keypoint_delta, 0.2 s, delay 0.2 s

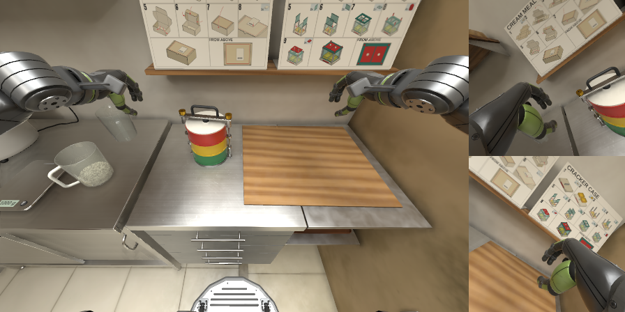R 292 231 424, -1 90 44, 0 -44 90, 31, tips 15 23 124, 24 70 125, 6 70 125, -10 40 66, -21 39 60. L -283 228 426, 1 90 44, 0 44 -90, 32, tips 15 -23 124, 23 -70 125, 6 -70 126, -10 -40 66, -21 -39 59. Base. Head 0 46. Camera 543, 0 72 70, 100 0 0

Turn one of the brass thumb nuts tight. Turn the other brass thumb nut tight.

R499500501500502496500498504t500500500i500500500m500500500r500500500l500500500 L499501501500500500500500500t501500500m500501500r500500500l500500499 B500500500
